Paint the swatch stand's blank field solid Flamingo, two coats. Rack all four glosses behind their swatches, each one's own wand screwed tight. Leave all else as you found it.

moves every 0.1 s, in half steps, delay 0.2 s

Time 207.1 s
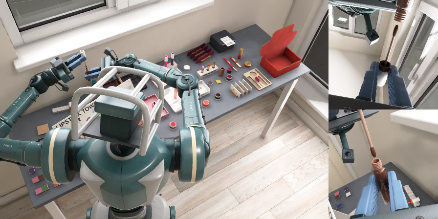C552 R416759493405530490489500599016e528730454 L420728494580475555443500582016e344750396

L500542500
L500546500
L500544500
L500526500
hold
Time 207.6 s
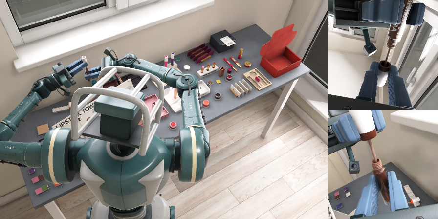C552 R416759493405530490489500599016e528730454 L420739494580475555443500582016e346755394

L500500500
hold
L500502500501500501500
L500508500
L501514499
L500514497
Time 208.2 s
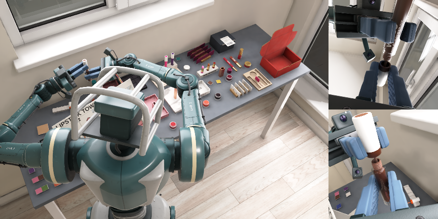C552 R416759493405530490489500599016e528730454 L420740494580475555443500582016e346756394

L499510499
L500504500
L501502499
L503502500
hold
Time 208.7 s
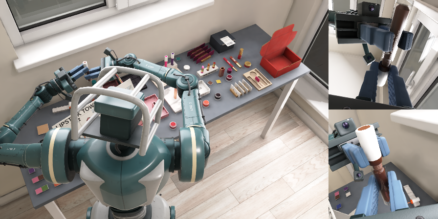C552 R416759493405530490489500599016e528730454 L420743493580475555443500582016e347757394

L501502504
L499502504
hold
L496500499
L497500497
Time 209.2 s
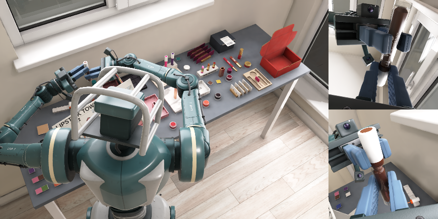C552 R416759493405530490489500599016e528730454 L420743494580475555443500582016e347758394

L499502496
L501504499
L503506500
L501508501
L500508500
